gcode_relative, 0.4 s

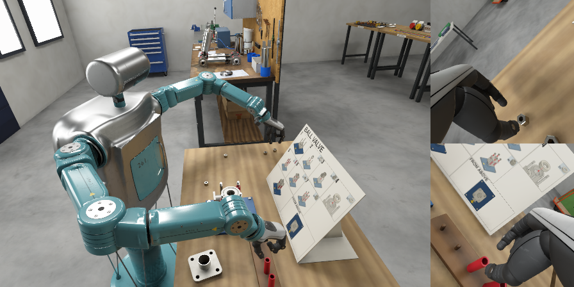R 640 -228 107, 0 0 -100, 81 59 0, 16, tips 15 25 124, 16 68 125, 6 43 74. L 581 468 61, 0 0 -100, -95 -30 0, 16, tips 15 -25 124, 15 -69 125, 6 -43 74. Base. Camera 675 -712 740, -29 81 -51, 95 31 -5

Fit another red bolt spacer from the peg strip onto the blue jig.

T1 G91 G1 X-1.2 Y0.6 Z-31.0 A0.3 B0.1 C-0.3 S8.9
T1 M100 (thumb) 0.2 0.6 0.0
T1 M100 (index) 0.0 -0.9 0.0
T2 G91 G1 X0.0 Y0.0 Z0.0 A0.0 B0.0 C0.0 S16.7
